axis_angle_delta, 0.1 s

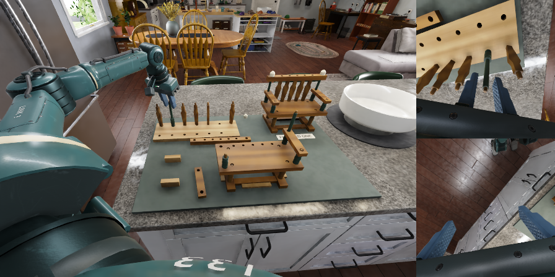R 337 -333 407, 0 0 -100, 0 100 0, 110. L 521 547 137, 25 5 -97, -17 99 0, 27. Base. Head 36 41. Camera 98 50 501, 61 44 -65, 59 -81 0

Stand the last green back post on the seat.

right position: 0.0 0.0 0.0
left position: 0.1 0.0 -1.1; rotation: 0.47 -0.88 0.06 0.1
base: 0.0 0.0 0.0
